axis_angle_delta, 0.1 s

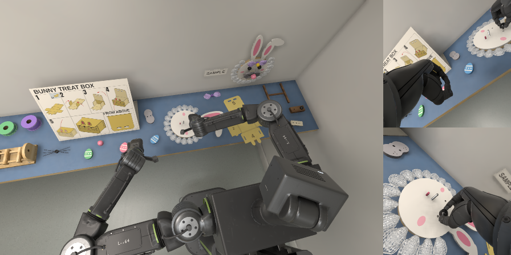R 519 83 55, 0 0 -100, 100 -6 -1, 7, tips 13 25 104, 13 53 106, 6 38 53, -8 36 47, -19 35 43. L 394 349 150, 0 0 -100, -100 0 0, 0, tips 14 -34 90, 17 -43 91, 6 -37 57, -8 -35 51, -18 -34 46. Base. Camera 99 236 1019, 38 -14 -91, -21 -98 7

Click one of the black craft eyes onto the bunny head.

right position: 0.0 0.0 -0.1; rotation: 0.26 -0.68 0.69 0.1; gripper: 0.0; thumb: 0.0 0.7 -0.2; index: 0.1 -0.6 -0.2; middle: 0.0 0.0 0.1; ring: 0.0 0.0 0.1; little: 0.1 -0.1 0.1
left position: 0.0 0.0 0.0; thumb: 0.1 -0.2 -0.1; index: 0.0 0.2 -0.1; middle: 0.0 0.0 0.0; ring: 0.0 0.0 -0.1; little: 0.0 0.0 -0.1
base: 0.0 0.0 0.0
